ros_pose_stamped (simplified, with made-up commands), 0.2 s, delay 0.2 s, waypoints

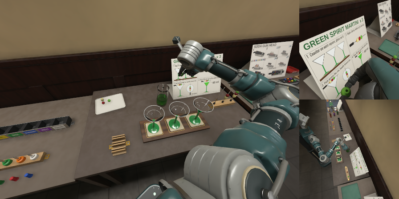R 420 -529 1083, 43 -4 -90, -12 -99 -1, 6, tips 16 32 124, 16 61 126, 7 45 63, -11 43 56, -22 42 51. Base. Head -38 46. Camera 115 -55 1419, 55 -42 -72, -61 -79 0
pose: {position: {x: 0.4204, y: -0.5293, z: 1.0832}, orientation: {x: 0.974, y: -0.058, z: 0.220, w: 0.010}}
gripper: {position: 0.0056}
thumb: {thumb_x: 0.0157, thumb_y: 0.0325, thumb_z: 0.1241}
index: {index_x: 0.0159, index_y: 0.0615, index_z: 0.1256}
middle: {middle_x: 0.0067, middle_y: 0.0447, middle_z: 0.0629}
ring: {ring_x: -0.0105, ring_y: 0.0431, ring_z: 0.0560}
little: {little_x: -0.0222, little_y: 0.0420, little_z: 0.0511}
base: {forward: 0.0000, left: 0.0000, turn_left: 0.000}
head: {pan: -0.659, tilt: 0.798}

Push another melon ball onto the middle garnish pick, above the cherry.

pose: {position: {x: 0.3503, y: -0.6072, z: 1.0830}, orientation: {x: 0.975, y: -0.054, z: 0.217, w: 0.007}}
gripper: {position: 0.0000}
thumb: {thumb_x: 0.0177, thumb_y: 0.0455, thumb_z: 0.1201}
index: {index_x: 0.0171, index_y: 0.0487, index_z: 0.1211}
middle: {middle_x: 0.0067, middle_y: 0.0448, middle_z: 0.0629}
ring: {ring_x: -0.0107, ring_y: 0.0434, ring_z: 0.0559}
little: {little_x: -0.0215, little_y: 0.0411, little_z: 0.0518}
base: {forward: 0.0000, left: 0.0002, turn_left: 0.000}
head: {pan: -0.656, tilt: 0.799}
